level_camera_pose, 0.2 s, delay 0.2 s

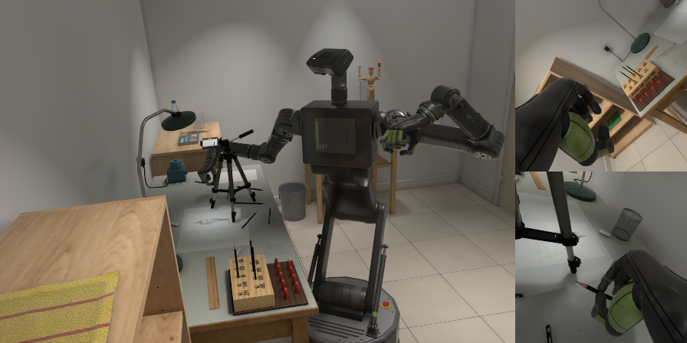R -294 757 1912, 15 95 -28, -61 -13 -78, 0, tips 17 37 106, 19 52 108, 7 45 63, -10 43 56, -22 42 51. L 385 419 1189, -26 93 -25, 97 26 -1, 10, tips 18 -29 106, 18 -64 108, 7 -44 74, -10 -40 66, -21 -39 60. Base. Camera 837, -3 34 94, 100 8 0
R426689728515595472439487422000t500500500i500500500m500500500r500500500l500500500 L596605547474593475597526499010t500500500i500500500m500500500r500500500l500500500 B500500500

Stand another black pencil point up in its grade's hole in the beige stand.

R427677728509585448412482455000t502512493i503489492m500499501 Lm500501500
